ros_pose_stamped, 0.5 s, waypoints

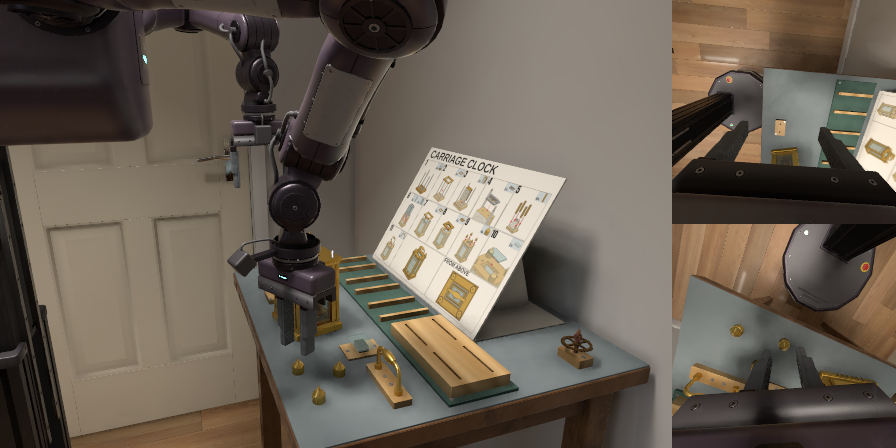R 309 -135 54, -1 0 -100, -50 86 0, 31. L 330 230 222, 0 0 -100, 100 1 0, 91. Base. Camera 168 -739 411, 30 91 -28, 95 -32 0
right_pose: {position: {x: 0.3094, y: -0.1347, z: 0.0537}, orientation: {x: 0.261, y: -0.965, z: -0.002, w: 0.003}}
right_gripper: {position: 0.0311}
left_pose: {position: {x: 0.3305, y: 0.2297, z: 0.2218}, orientation: {x: -0.704, y: -0.710, z: 0.001, w: 0.000}}
left_gripper: {position: 0.0915}
base: {forward: 0.0000, left: 0.0000, turn_left: 0.000}

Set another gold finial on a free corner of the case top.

right_pose: {position: {x: 0.3107, y: -0.1343, z: 0.0113}, orientation: {x: 0.265, y: -0.964, z: 0.001, w: 0.000}}
left_pose: {position: {x: 0.3306, y: 0.2298, z: 0.2217}, orientation: {x: -0.704, y: -0.710, z: 0.002, w: 0.000}}
base: {forward: -0.0001, left: -0.0001, turn_left: 0.000}
